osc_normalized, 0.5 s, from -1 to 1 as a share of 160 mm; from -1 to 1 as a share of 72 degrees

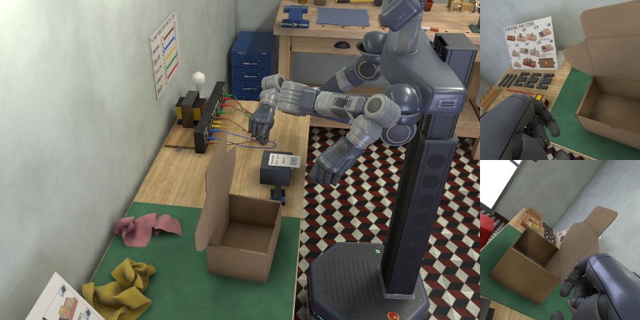R 468 69 193, 10 42 -90, 22 87 43, 9, tips 18 30 107, 18 64 108, 6 43 74, -10 40 66, -22 40 59. L 303 426 321, 13 -17 -98, -79 -61 0, 10, tips 17 -29 107, 18 -65 108, 6 -44 74, -10 -40 66, -21 -39 60. Base. Camera 452 1438 1089, 6 -82 -57, -100 -6 -1

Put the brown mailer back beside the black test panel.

[-0.002, -0.018, 0.002, 0.002, 0.000, 0.000, 0.81, 0.000, 0.000, 0.000, 0.000, 0.000, 0.000, 0.000, 0.000, 0.000, 0.000, 0.000, 0.000, 0.000, 0.000, 0.000, -0.002, -0.020, 0.008, 0.000, 0.000, 0.000, 0.80, 0.000, 0.000, 0.000, 0.000, 0.000, 0.000, 0.000, 0.000, 0.000, 0.000, 0.000, 0.000, 0.000, 0.000, 0.000, 0.008, 0.128, 0.043]
